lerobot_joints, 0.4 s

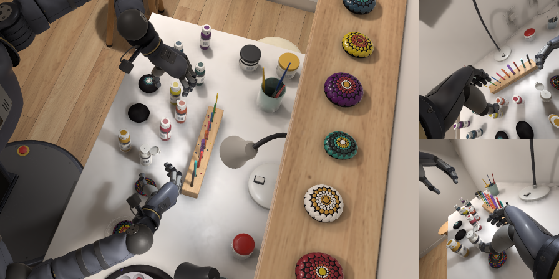R joints 54 28 -49 81 112 -59 11, 545 13 119, -53 72 -45, 79 61 5, 56, tips 15 11 124, 21 82 125, 4 82 126, -13 83 121, -28 85 109. L joints 104 53 -78 114 75 -89 59, 527 205 253, 0 0 -100, -100 0 0, 60, tips 14 -10 124, 21 -84 126, 4 -84 125, -13 -85 122, -27 -87 109. Torso joints 543. Camera 730 -508 1375, -5 47 -88, 96 26 9
{"right_j1.pos": 53.6, "right_j2.pos": 27.9, "right_j3.pos": -49.0, "right_j4.pos": 81.1, "right_j5.pos": 111.6, "right_j6.pos": -59.1, "right_j7.pos": 11.0, "right_grip.pos": 59, "right_thumb_x.pos": 14.6, "right_thumb_y.pos": 10.8, "right_thumb_z.pos": 124.4, "right_index_x.pos": 21.1, "right_index_y.pos": 81.8, "right_index_z.pos": 125.3, "right_middle_x.pos": 4.4, "right_middle_y.pos": 82.2, "right_middle_z.pos": 125.5, "right_ring_x.pos": -12.6, "right_ring_y.pos": 82.9, "right_ring_z.pos": 121.3, "right_little_x.pos": -27.8, "right_little_y.pos": 85.0, "right_little_z.pos": 109.4, "left_j1.pos": 103.9, "left_j2.pos": 52.9, "left_j3.pos": -77.9, "left_j4.pos": 113.6, "left_j5.pos": 74.6, "left_j6.pos": -89.4, "left_j7.pos": 59.3, "left_grip.pos": 62, "left_thumb_x.pos": 14.4, "left_thumb_y.pos": -9.7, "left_thumb_z.pos": 124.2, "left_index_x.pos": 21.0, "left_index_y.pos": -84.4, "left_index_z.pos": 125.7, "left_middle_x.pos": 4.0, "left_middle_y.pos": -84.4, "left_middle_z.pos": 125.4, "left_ring_x.pos": -12.5, "left_ring_y.pos": -85.0, "left_ring_z.pos": 122.0, "left_little_x.pos": -27.5, "left_little_y.pos": -86.7, "left_little_z.pos": 109.3, "t1.pos": 543.3}

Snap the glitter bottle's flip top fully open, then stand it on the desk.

{"done": true}
